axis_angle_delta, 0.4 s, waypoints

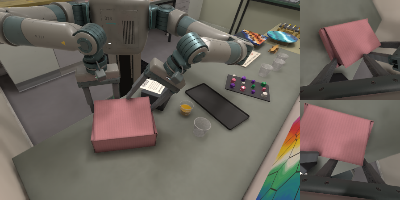R 587 -40 89, 1 2 -100, 19 -98 -2, 78. L 591 96 116, -3 -55 -83, -6 -83 55, 93. Base. Camera 1047 75 550, -73 8 -68, 7 100 5

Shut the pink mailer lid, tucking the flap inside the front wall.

right position: 0.1 0.2 -0.5; rotation: 0.61 0.77 -0.19 1.1; gripper: 7.8
left position: 0.0 -0.1 -1.0; rotation: 0.67 0.02 -0.75 2.4; gripper: 9.5
base: 0.0 0.0 0.0
